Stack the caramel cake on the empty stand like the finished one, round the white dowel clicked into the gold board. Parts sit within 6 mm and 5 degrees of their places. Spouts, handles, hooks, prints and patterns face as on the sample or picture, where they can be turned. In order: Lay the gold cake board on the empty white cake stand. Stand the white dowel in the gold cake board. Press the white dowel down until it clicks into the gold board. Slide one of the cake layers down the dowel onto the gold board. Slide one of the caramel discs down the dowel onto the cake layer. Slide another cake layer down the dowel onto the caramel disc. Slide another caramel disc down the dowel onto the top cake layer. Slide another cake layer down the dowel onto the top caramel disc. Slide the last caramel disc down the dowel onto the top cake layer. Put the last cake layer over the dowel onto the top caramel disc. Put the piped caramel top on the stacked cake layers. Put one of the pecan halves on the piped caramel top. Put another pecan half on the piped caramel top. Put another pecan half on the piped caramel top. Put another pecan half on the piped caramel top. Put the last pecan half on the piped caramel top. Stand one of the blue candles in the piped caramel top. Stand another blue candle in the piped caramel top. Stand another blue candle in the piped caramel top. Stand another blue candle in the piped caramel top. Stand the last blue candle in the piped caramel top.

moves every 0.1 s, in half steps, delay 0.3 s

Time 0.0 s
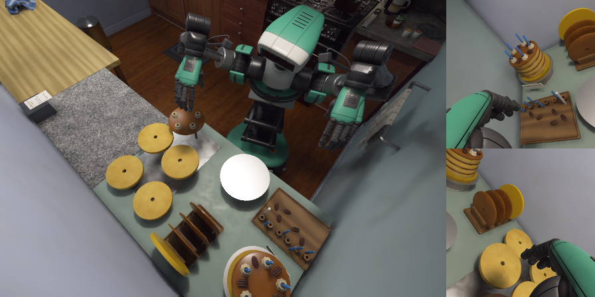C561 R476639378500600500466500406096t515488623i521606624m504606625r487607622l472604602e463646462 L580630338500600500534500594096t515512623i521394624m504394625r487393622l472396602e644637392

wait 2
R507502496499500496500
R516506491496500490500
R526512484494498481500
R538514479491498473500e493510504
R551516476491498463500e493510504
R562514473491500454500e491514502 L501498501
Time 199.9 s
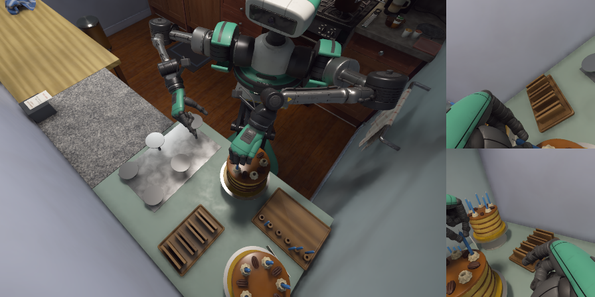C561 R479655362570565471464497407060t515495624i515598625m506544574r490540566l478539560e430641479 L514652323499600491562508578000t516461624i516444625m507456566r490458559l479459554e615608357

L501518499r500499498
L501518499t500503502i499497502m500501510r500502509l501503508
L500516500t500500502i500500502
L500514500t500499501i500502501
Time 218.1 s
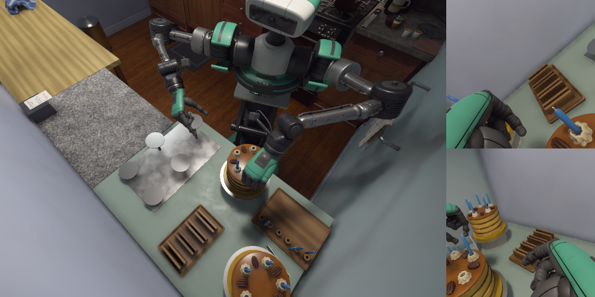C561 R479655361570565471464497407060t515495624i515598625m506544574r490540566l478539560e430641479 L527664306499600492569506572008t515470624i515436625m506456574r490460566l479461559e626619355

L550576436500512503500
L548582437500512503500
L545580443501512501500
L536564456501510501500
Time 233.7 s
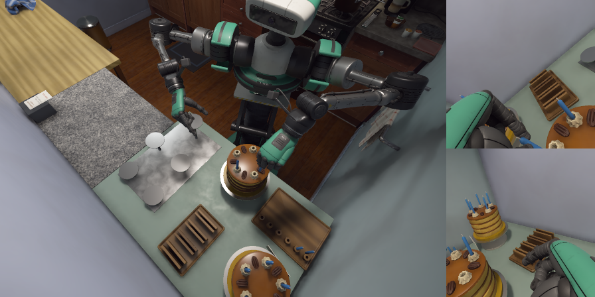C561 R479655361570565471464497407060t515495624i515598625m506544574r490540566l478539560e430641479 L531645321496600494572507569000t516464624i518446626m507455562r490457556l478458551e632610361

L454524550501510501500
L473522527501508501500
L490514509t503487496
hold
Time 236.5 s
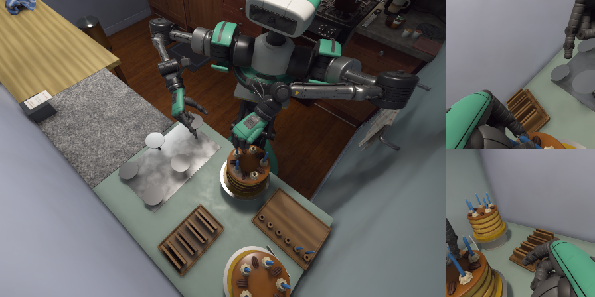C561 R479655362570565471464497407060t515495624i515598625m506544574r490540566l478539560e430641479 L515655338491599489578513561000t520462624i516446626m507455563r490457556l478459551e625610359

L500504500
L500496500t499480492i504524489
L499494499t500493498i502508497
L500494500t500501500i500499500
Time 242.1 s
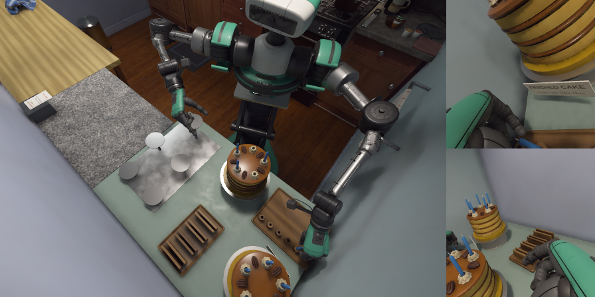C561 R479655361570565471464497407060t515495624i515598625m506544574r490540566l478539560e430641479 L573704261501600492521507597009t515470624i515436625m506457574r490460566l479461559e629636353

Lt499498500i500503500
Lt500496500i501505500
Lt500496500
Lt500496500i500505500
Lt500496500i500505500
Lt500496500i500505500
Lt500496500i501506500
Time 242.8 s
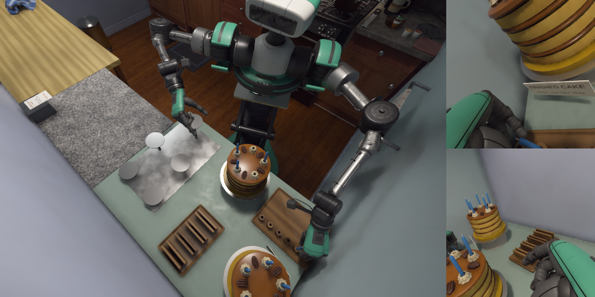C561 R479655361570565471464497407060t515495624i515598625m506544574r490540566l478539560e430641479 L573704261501600492521507597003t515467624i516441626m506457574r490460566l479461559e629636353

Lt500497499i501504499
Lt501493497i502508496m500500498r500499498l500500499
Lt501488495i502512494m501500497r500500497l501500497
Lt501491497i501507496r500500497
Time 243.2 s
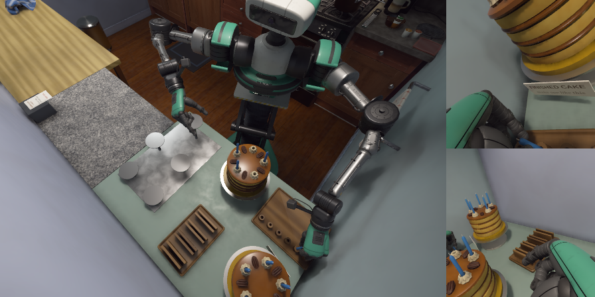C561 R479655361570565471464497407060t515495624i515598625m506544574r490540566l478539560e430641479 L573704261501600492521508597000t515464625i516444627m506457574r490460566l479461559e629636353

Lt501495499i500503499m500500497r500500497
Lt501496499m500500497r500500497l500500498
Lm500500497r500500497l500500498
L501498499i501505498m500500497r500499498l500499498
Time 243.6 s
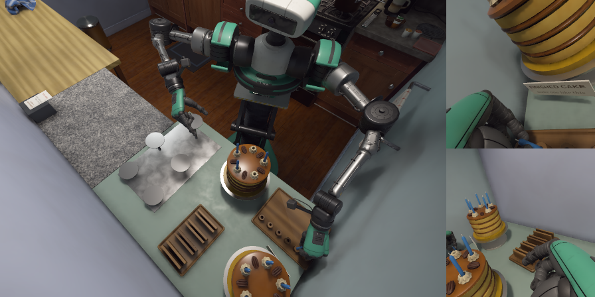C561 R479655361570565471464497407060t515495624i515598625m506544574r490540566l478539560e430641479 L573704261501600492521507597000t515464624i516445625m507457571r490460563l479461557e629636353

L501486499
L500472500
L500456503503500500500
L498446507e503472503
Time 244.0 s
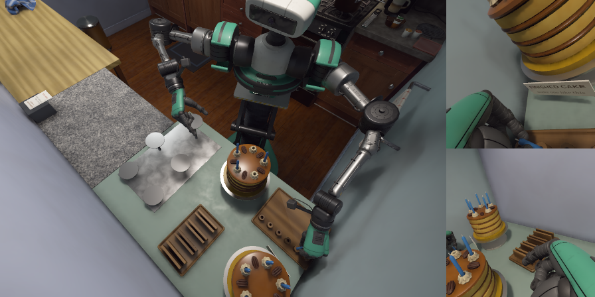C561 R479655361570565471464497407060t515495624i515598625m506544574r490540566l478539560e430641479 L573704261501600492521507597000t515464624i516445626m506457567r490459560l479460554e630636353

L489438521500500500500
L478436539
L467430556
L460426569t502494498i501506498m500499500r499499499l500500499
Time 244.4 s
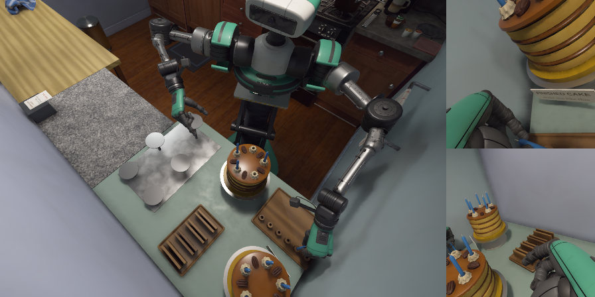C561 R479655361570565471464497407060t515495624i515598625m506544574r490540566l478539560e430641479 L573694262501600493521506598000t515464624i516445625m506457567r490459560l479460554e631631354

L454424577t502493498i501507498m500499499r499499498
L451426580t502492498i501508497m500499498l500499498e505456514
L449428581t501491497i501510496m500500497r500499498
L449432581t501490497i501511496m500500498r500499498
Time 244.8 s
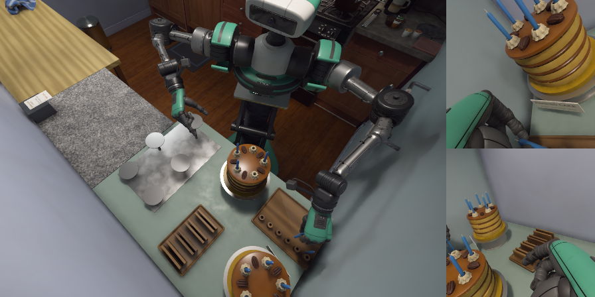C561 R479655361570565471464497407060t515495624i515598625m506544574r490540566l478539560e430641479 L566680274501600492521507597000t515464624i517445625m506456566r490459559l479460554e636624358

L448434582t502489496m500500498l500500499
L448436585503502500500i502510496
L447438588
L449442589e477456510
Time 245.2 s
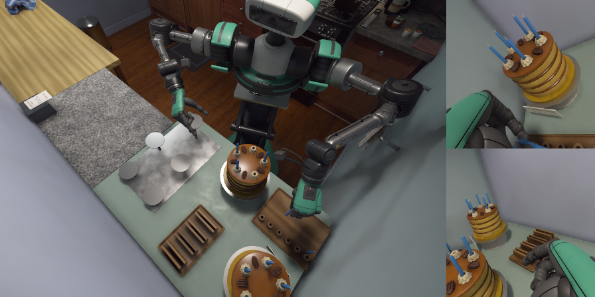C561 R479655361570565471464497407060t515495624i515598625m506544574r490540566l478539560e430641479 L556665290501600492521508597000t515464624i516445625m506456564r490458557l478459552e635616360

L452450584
L456458580
L461468576
L464472573
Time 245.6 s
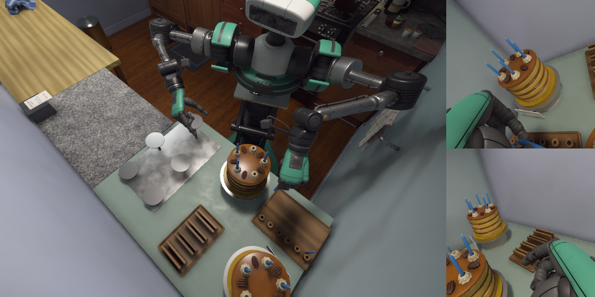C561 R479655361570565471464497407060t515495624i515598625m506544574r490540566l478539560e430641479 L545653308501600493522507597000t516463624i517445625m507455563r490457556l478459551e631608362

L468480572501502499500
L471486572t501492498i501509497r500499499
L475498574t501495499i500505498e478476509
L478508574t501497499i500504499m500500501r500500501l501500501e481478509
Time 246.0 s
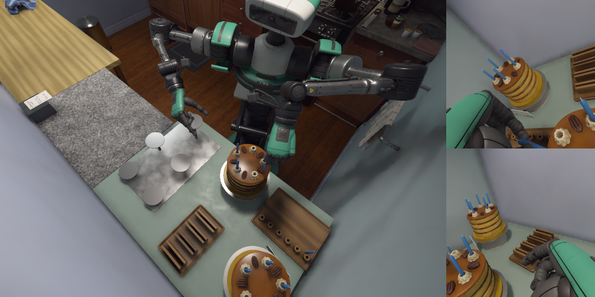C561 R479655361570565471464497407060t515495624i515598625m506544574r490540566l478539560e430641479 L537647324501600493522507597000t516463624i517445625m507455563r490457556l478459551e627603363

L484514560t501496499m500500502r500501502e486486505
L492516542t501495499i501505499m500500503l501500502e493494501
L499510520t501496499r500501501
hold
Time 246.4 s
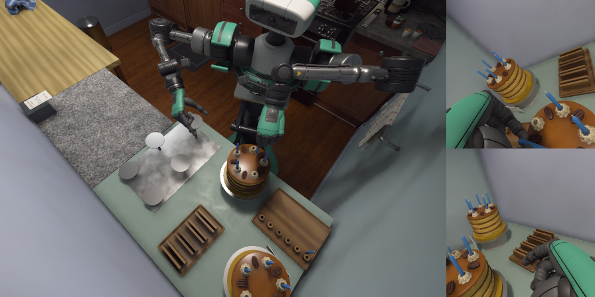C561 R479655362570565471464497407060t515495624i515598625m506544574r490540566l478539560e430641479 L531647339502600493523507597000t516464624i516444625m507455563r490457557l478459552e622599365

Lr500500501l500501501
L500500500
hold
L499502501500500497500
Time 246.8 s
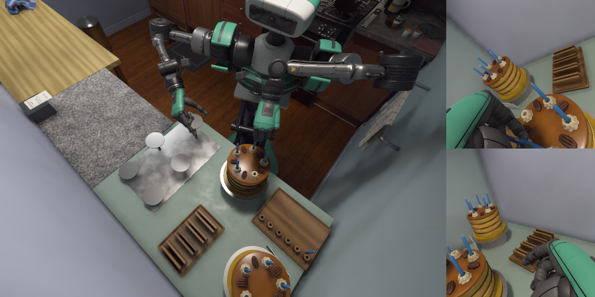C561 R479655361570565471464497407060t515495624i515598625m506544574r490540566l478539560e430641479 L531649343502600493522506597000t516464624i516445626m507455566r490458558l479459553e622599365

L497506500500500494500
L497510500
L499510499
L500512500
L500512500
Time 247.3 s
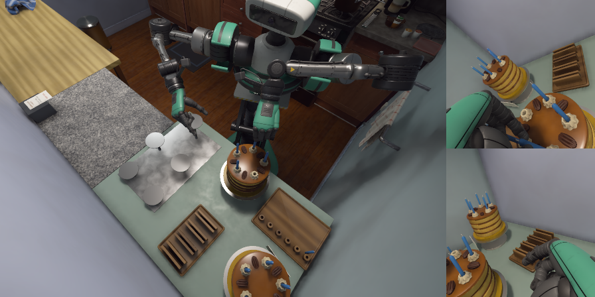C561 R479655361570565471464497407060t515495624i515598625m506544574r490540566l478539560e430641479 L531650343504600493523505597000t516464624i516445626m507455566r490458559l478460554e620599364

L500510500
L500508500
Lt501495498
L500504500501500499500t501494498i501506498r500500499l500499499
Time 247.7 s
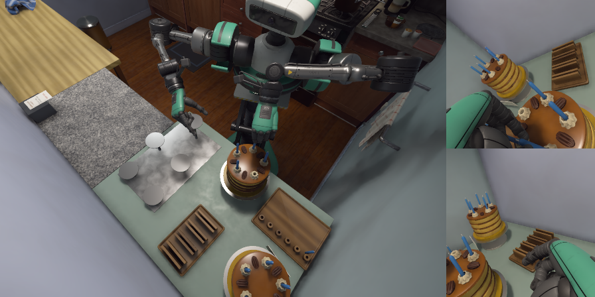C561 R479655361570565471464497407060t515495624i515598625m506544574r490540566l478539560e430641479 L531652343504600493523506597000t516464624i516445626m507455566r490458559l478460554e620599364

Lt501492498i501507497m500500499r500500498
Lt501491498i501509497m500500498r500499498l500499498
Lt502487496i502512495
Lt503479491i504521490
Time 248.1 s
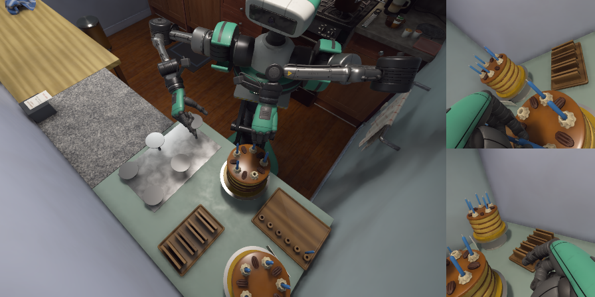C561 R479655362570565471464497407060t515495624i515598625m506544574r490540566l478539560e430641479 L530653343504600494523505597000t516464624i517445626m507455566r490458559l478459553e620599363

L501504501t504473488i505527486
L503510500m500500499r500500499
L501516499
L500522500l500500499
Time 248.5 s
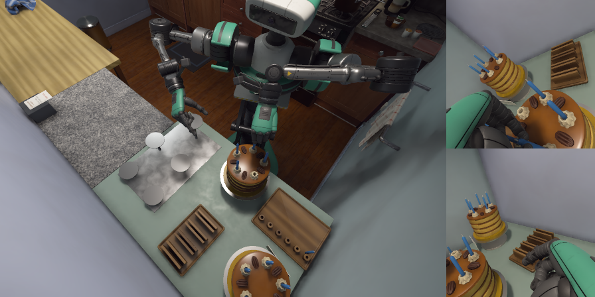C561 R479655362570565471464497407060t515495624i515598625m506544574r490540566l478539560e430641479 L530653343505600494523505597000t516463624i516446625m507455564r490457557l478459552e620599363

L500524500t504474488
L501526501
L501526501
hold
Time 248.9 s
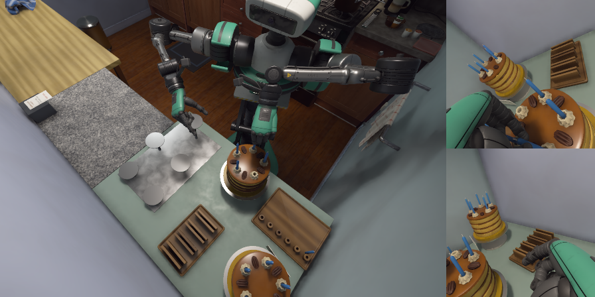C561 R479655362570565471464497407060t515495624i515598625m506544574r490540566l478539560e430641479 L530655343504600494523505597000t515462623i517446625m507455563r490457556l478459551e620600363

L501512499
L501504499
L501496499t503480492i503521490
L501494499t501493498i501507498
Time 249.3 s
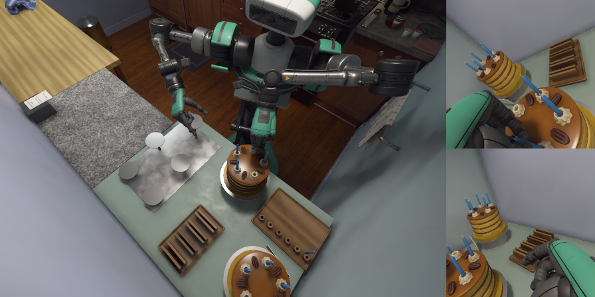C561 R479655362570565471464497407060t515495624i515598625m506544574r490540566l478539560e430641479 L530657343504600493523506597000t515462623i517446625m507455563r490457556l478459551e619601362

L501494499t500501500i500499500
Li499499500
Lt500501499i499499499
Lt500502499i500498499
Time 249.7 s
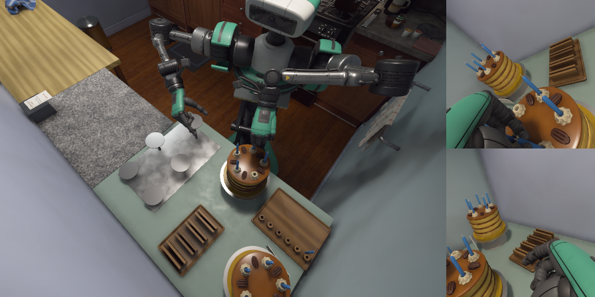C561 R479655361570565471464497407060t515495624i515598625m506544574r490540566l478539560e430641479 L531656343505600494523505597000t516463624i517445626m507455563r490457556l478459551e620601362

Lt500505500i499494500m500500502r500501501l500501501
Lt500506501i499493500m500501505r500502504
L500494500t500504501m500501504r500501504l501502505
L500482500i499498500m500502505r500501507l501501504e501490507
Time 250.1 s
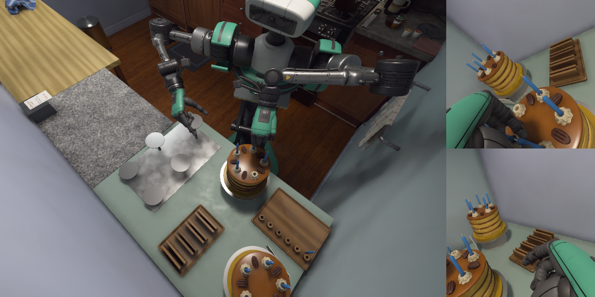C561 R479655361570565471464497407060t515495624i515598625m506544574r490540566l478539560e430641479 L531656343505600494523505597001t515465623i517442625m507455563r490457556l478459551e620601362

L501468501m500502504l501502504e504486510
L501458501500502500500m500501504r500501505l501500504e505486512
L512456492499506499500r500500502
L531464475497512494500m500499502l500499503
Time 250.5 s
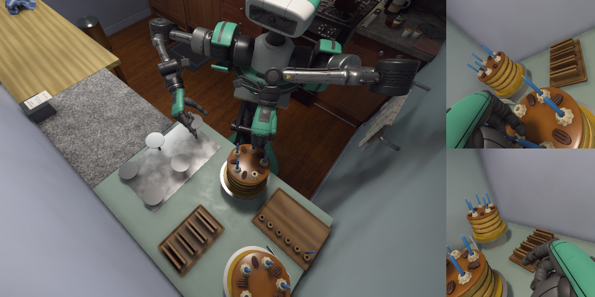C561 R479655361570565471464497407060t515495624i515598625m506544574r490540566l478539560e430641479 L531654343505600494523505597008t515470624i515436625m507457569r490459562l478461555e620599364

L546476456497516494500r500500501
L554494440499516493500m499499502l500500501
L554510432496514493500
L550522427496514493500e548530502
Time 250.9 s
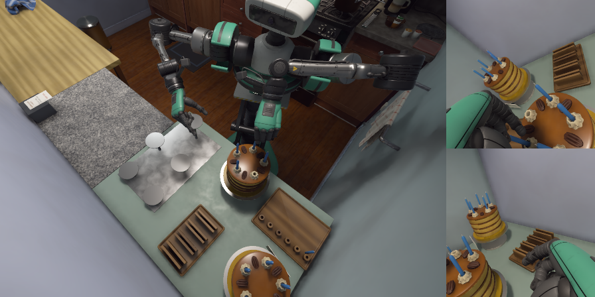C561 R479655362570565471464497407060t515495624i515598625m506544574r490540566l478539560e430641479 L535646339507599492528505596008t515470624i515436625m507458572r490460566l479461559e627600365

L549530423497514494500
L552536418497514494500
L554546413496512496500
L553550409496512496500
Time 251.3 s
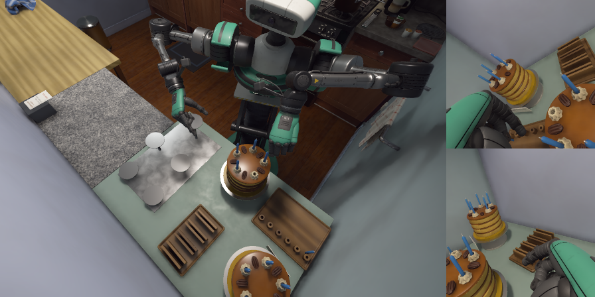C561 R479655361570565471464497407060t515495624i515598625m506544574r490540566l478539560e430641479 L546648325511599490539505592009t515470624i515436625m506457574r490460566l479461560e637607365

L553552409496512496500e524534500
L551554411495512494500
L548554410495514494500
L547556412496514496500
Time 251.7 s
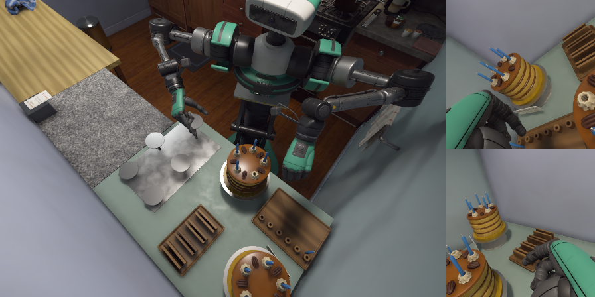C561 R479655361570565471464497407060t515495624i515598625m506544574r490540566l478539560e430641479 L557658307513598488547505588009t515470624i515436625m506457574r490460566l479461560e643616365

L547560412494512497500
L545562413494512497500
L544564414493514495500e489528485
L541566414493514495500e481524482
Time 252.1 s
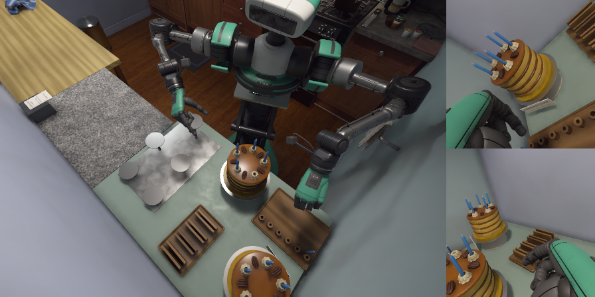C561 R479655362570565471464497407060t515495624i515598625m506544574r490540566l478539560e430641479 L567669288516597484556505583009t515470624i515436625m506457574r490460566l479461560e645623363

L539566418493514495500
L533562427493514495500
L527554440494514497500
L516542458494512497500
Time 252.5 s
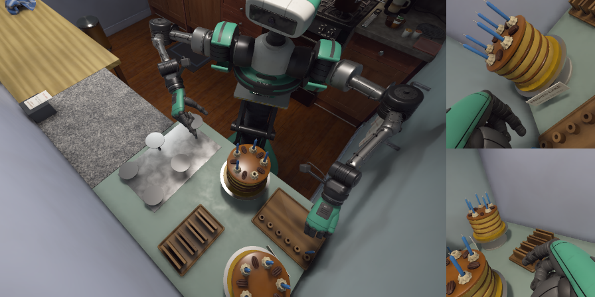C561 R479655361570565471464497407060t515495624i515598625m506544574r490540566l478539560e430641479 L577683270517596479564506577009t515470624i515436625m506457574r490460566l479461560e641628360

L507526475496508498500
L502510490
hold
hold
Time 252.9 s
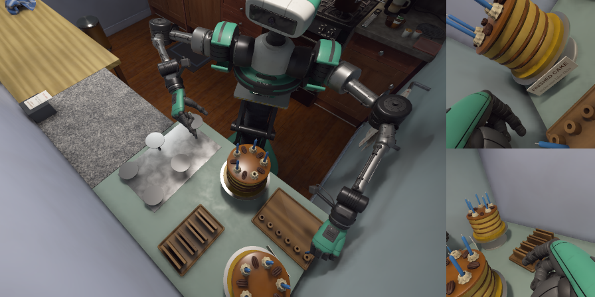C561 R479655361570565471464497407060t515495624i515598625m506544574r490540566l478539560e430641479 L582694259518595474571506570009t515470624i515436625m506457574r490460566l479461560e637634357

hold
L499506499
L499512499497500500500
L499522499
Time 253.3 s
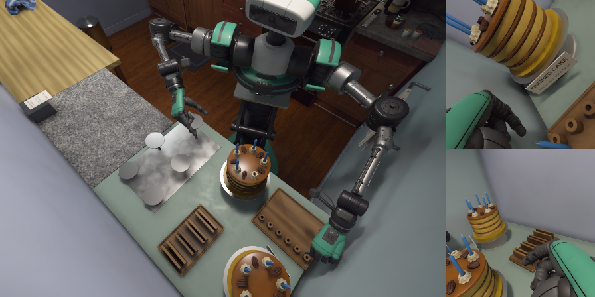C561 R479655362570565471464497407060t515495624i515598625m506544574r490540566l478539560e430641479 L582694258518595473571506570009t515470624i515436625m506457574r490460566l479461560e637635357

L499528501
L500532500500498500500
L500532500
L500526500
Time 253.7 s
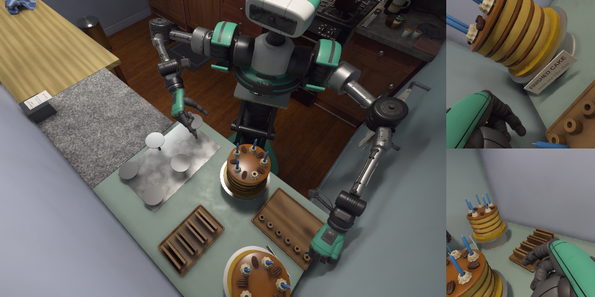C561 R479655361570565471464497407060t515495624i515598625m506544574r490540566l478539560e430641479 L582697258518594472571507570009t515470624i515436625m506457574r490460566l479461560e636636356

L500518500
hold
hold
hold
